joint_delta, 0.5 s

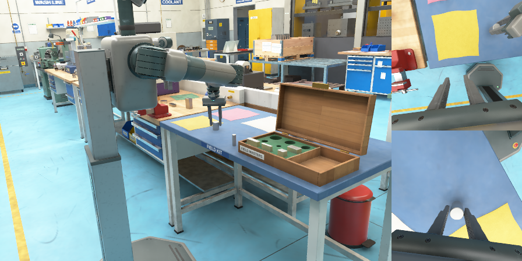R joints 77 -12 -100 70 75 -72 33, 566 237 39, 9 11 -99, -79 62 0, 44. L joints 100 89 -91 137 -83 96 -123, 360 440 248, 0 0 -100, 15 -99 0, 41. Torso joints 799. Base. Camera -264 -1387 566, 38 88 -30, 91 -41 -5

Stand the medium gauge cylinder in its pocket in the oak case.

R514503511512509486504456 L500500500501500500501500
